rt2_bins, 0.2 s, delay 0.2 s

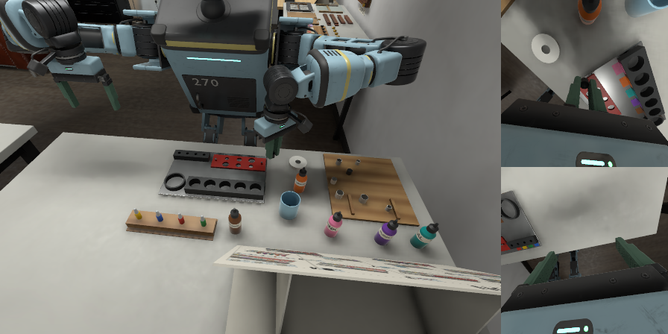R 380 -294 189, 0 0 -100, 0 -100 0, 110. L 399 206 76, 1 0 -100, 67 -74 0, 15. Base. Camera 925 183 543, -70 -5 -71, -10 100 2

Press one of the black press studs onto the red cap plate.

0 128 128 128 128 128 128 0 126 92 126 126 129 145 254 128 128 128
